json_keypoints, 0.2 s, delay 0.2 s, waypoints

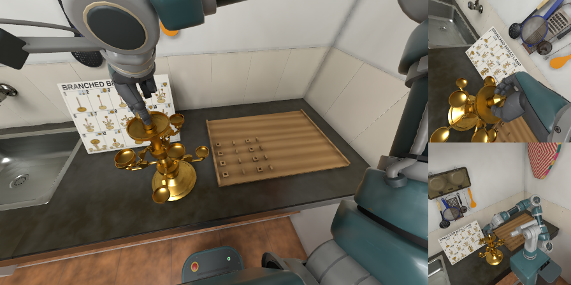R 411 100 335, 0 0 -100, 89 45 0, 26, tips 15 24 124, 24 64 125, 6 66 125, -10 41 58, -21 40 53. Base. Head -10 50. Camera 129 -15 543, 63 -11 -77, -18 -98 0
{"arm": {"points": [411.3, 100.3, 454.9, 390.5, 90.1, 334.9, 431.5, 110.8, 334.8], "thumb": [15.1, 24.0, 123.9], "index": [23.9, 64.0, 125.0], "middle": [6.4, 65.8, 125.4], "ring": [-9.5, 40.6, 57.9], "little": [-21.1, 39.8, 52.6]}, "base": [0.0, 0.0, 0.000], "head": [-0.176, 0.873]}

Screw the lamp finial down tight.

{"arm": {"points": [411.2, 99.1, 455.3, 395.6, 99.7, 335.3, 427.2, 98.5, 335.3], "thumb": [15.6, 41.0, 119.4], "index": [22.2, 54.3, 122.1], "middle": [5.8, 55.1, 121.3], "ring": [-10.1, 41.2, 56.8], "little": [-20.7, 39.7, 53.1]}, "base": [-0.6, 0.3, 0.000]}
